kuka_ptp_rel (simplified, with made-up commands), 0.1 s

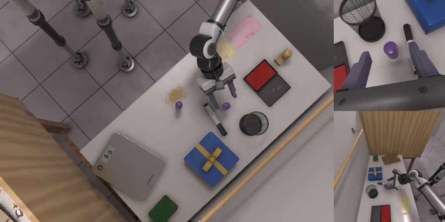R joints -6 88 93 121 136 67 -69, 571 -470 121, 41 -60 -69, -83 -56 -1, 59. Torso joints 620. Camera 381 -625 1322, 0 9 -100, 100 4 0

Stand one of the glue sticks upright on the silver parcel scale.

PTP_REL {A1 0.82, A2 -1.31, A3 1.22, A4 -1.82, A5 1.60, A6 -1.03, A7 0.19}
GRIP(53.6)
